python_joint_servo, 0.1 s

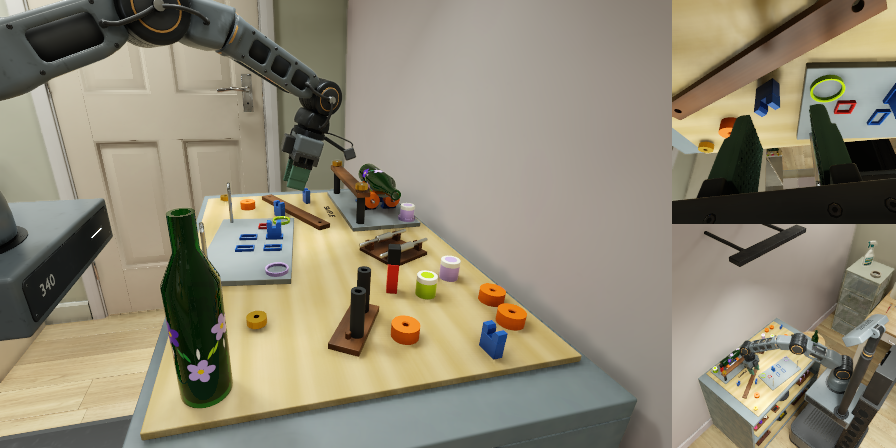R joints -27 59 59 9 78 21, 537 275 100, -31 1 -95, 4 -100 -3, 41. Torso joints 411. Base. Camera 444 -528 317, 21 90 -37, 97 -22 1
arm.servo_j([-0.470, 1.024, 1.030, 0.155, 1.367, 0.369])
arm.gripper.move(0.041)
torso.move(0.411)
base.move(0.000, 0.000, 0.000)

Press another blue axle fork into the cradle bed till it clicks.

arm.servo_j([-0.550, 1.118, 0.870, 0.093, 1.292, 0.400])
